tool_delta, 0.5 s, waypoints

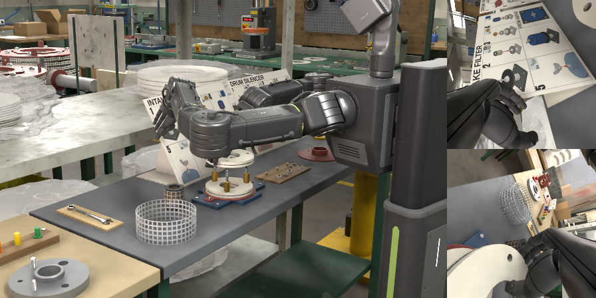R -8 489 1575, -32 91 26, -62 1 -79, 35, tips 12 15 104, 18 62 105, 3 62 105, -10 57 103, -23 58 92. L -186 433 1644, -55 83 9, -16 0 -99, 36, tips 13 -15 104, 18 -64 106, 3 -64 105, -10 -64 102, -23 -66 92. Base. Camera 614, 0 28 96, 100 -1 0

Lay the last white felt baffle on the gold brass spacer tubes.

R503503501500500500486t500529491i499483496m500491497r500496499l500500500 L500500500i500501500r500500500l500500500 B500500500
